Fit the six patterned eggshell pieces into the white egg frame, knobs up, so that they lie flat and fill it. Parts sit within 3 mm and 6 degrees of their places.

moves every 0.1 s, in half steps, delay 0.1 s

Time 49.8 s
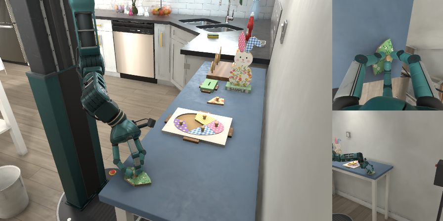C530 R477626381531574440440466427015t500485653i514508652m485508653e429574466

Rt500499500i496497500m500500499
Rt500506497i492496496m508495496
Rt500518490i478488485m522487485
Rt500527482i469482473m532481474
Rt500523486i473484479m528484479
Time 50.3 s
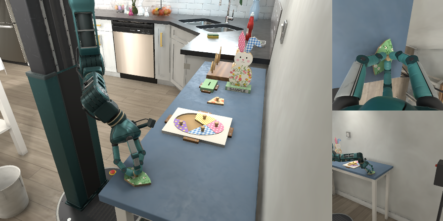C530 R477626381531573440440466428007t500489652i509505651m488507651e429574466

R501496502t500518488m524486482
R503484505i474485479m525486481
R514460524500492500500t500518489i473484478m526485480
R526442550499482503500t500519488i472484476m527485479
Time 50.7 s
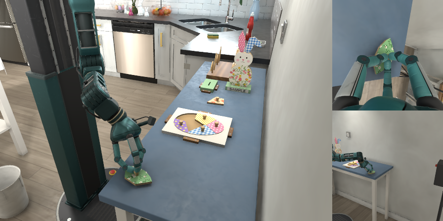C530 R477623382531574440441466427003t500492649i509505651m490506650e429574466

R540448577498470504500i471484475m527484478
R550466596501462504500t500520487i470483474m528484477
R555478603501460504500i469483473m529484476
R556486605499462506500t500521486i469482471m530483475
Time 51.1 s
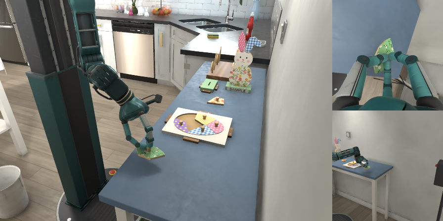C530 R487614400542575448460464416003t500493649i509505651m491505650e427575472

R556492605498462504500i468482470m530483474
R556494605499460503500i466481468m531483473
R557496606499460503500
R557498606498460504500
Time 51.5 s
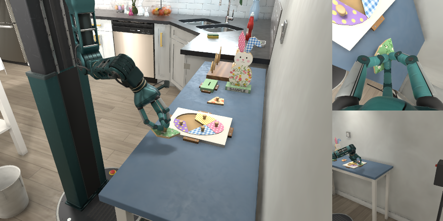C530 R499612423552576461487462409002t500494649i510506652m491505650e424575477

R557502606499460506500i466481467m531483472
R556504605501460504500
R558508603499458503500
R555514600497458502500m532483472
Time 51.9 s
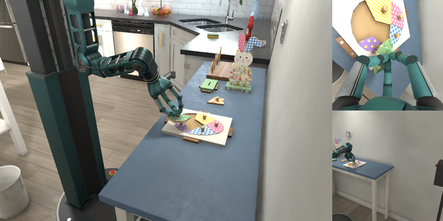C530 R511612447558577476515460410002t500494649i510506652m491505650e423575476

R546522582498466501500m532484472
R533526560501478502500m532484472
R518522531501488502500m532484472
R507516510t500519488i466481467m532484472
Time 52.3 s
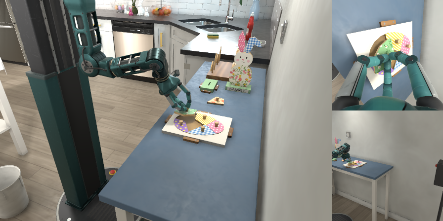C530 R520617463561578487535459416002t500494649i510506652m491505650e428575474

Rt500517490i468482470m530485476
Rt500511494i473486478m524489483
R500500500i473486478m523490483
Ri472486477m523490483
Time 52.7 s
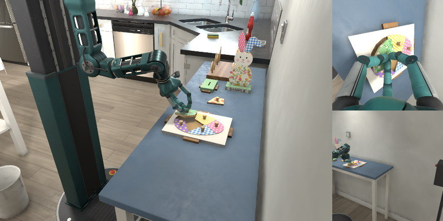C530 R520619463561578488536459416002t500493649i510506652m491505650e429575474

Ri472486476m523490483
R497504499497496499500i472485476m524490483
R497508499497490499500i471485475m525490482
R497512499t501512493i471485474m525490481
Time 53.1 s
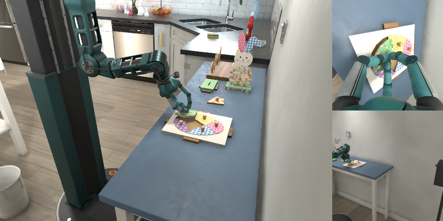C530 R520619463561578489537458417002t500493649i510506652m491505650e429575474

R500512500t501513493i470484473m526489481
R501508502i469484472m527489480
R502504503t501514492i469484471m527489479
R502502503502500499500t501514492i468483471m528489479
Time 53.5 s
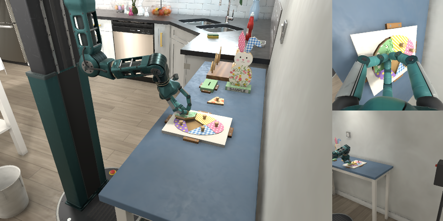C530 R520621464562578490539458418002t500493649i510506652m491505650e429575474

R501504502503500498500t501515492i467483470m529488478
R499508498508500494500t501515491i467483468m529488477
R498510497512500492500t501516491i466482467m530488476
R495512496513500491500t501515491i466482467m530488476
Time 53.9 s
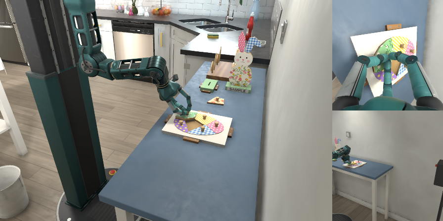C530 R520623464564577493538461416002t500493649i510506652m491505650e428575474

R496510498510500491500t501515491i466482467m530488476
R496506498506500494500t501515491i466483467m530488476
Rt501515491i466482467m530488476
Rt501515491i466483467m530488476
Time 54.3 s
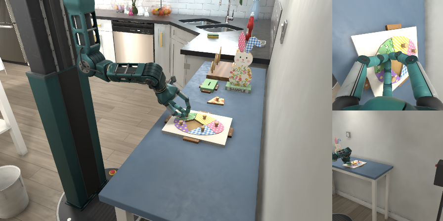C530 R520624463568573498536464414002t500494649i510506652m491505650e426575474

Rt501515491i466482466m531488475
Rt501512494i472486477m524489483
Rt500504498i489495493m509497495
Rt500499500i501500500m499500500
Rt500499500i501501500m499501500
Rt500498500i502501500m498501500
hold
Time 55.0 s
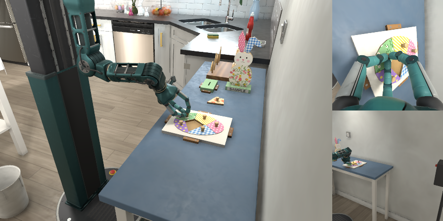C530 R520624463568573498536464414006t500492649i512507652m490506651e426575474

hold
Rt500499500
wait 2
R498494501
R494484506500502500500
R497464528500514500500t500498501i501501500m499501501
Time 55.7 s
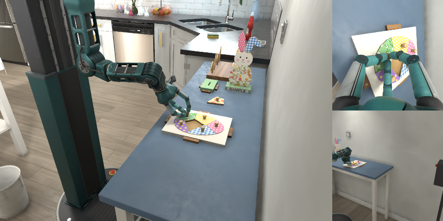C530 R520623463568573498536464414008t500490649i513507652m489506651e426575474

R507448553500528500500t500493502i503502500m496502501
R531456575500538500500t500491502i505503500m494503501
R557474592502546499500t500492502m495503501
R574488599502550499500
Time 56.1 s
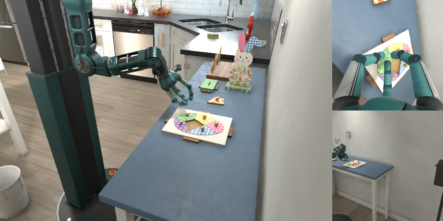C530 R524614476565573482516464408018t500483651i516509652m485509652e423575475

R581494602501552497500
R585496604501552497500
R585498604502552496500
R581502595502548496500
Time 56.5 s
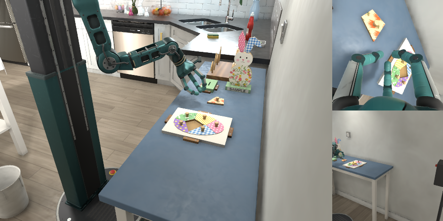C530 R541613498555573458478464409023t500480652i518510652m483510652e441573480

R573504579502542499500
R552506549502530499500
R533508521502516499500
R514508503
